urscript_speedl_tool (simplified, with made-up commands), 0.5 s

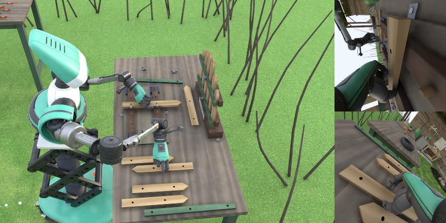R 16 1373 1003, 0 100 0, 10 0 -100, 41, tips 15 20 124, 23 76 125, 6 76 125, -10 40 65, -21 39 59. L -63 1357 1432, 79 61 8, -11 0 99, 22, tips 14 -21 124, 15 -73 126, 6 -45 63, -10 -43 56, -21 -41 53. Base. Camera 1405, 2 70 71, 100 -2 0

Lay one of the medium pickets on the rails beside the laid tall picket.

right: speedl(in_tool([-0.001, 0.000, 0.028, 0.01, -0.01, 0.00]), a=5)
right: rq_move(130)
right: set_thumb([0.000, -0.002, 0.000])
right: set_index([0.000, 0.000, 0.000])
right: set_middle([0.000, 0.000, 0.000])
right: set_ring([0.000, 0.000, 0.000])
right: set_little([0.000, 0.000, 0.000])
left: speedl(in_tool([0.004, 0.000, 0.004, 0.00, 0.00, 0.00]), a=5)
left: rq_move(235)
left: set_thumb([0.000, 0.000, 0.000])
left: set_index([0.000, 0.000, 0.000])
left: set_middle([0.000, 0.000, 0.000])
left: set_ring([0.000, 0.000, 0.000])
left: set_little([0.000, 0.000, 0.000])
set_base([0.000, 0.000, 0.000])
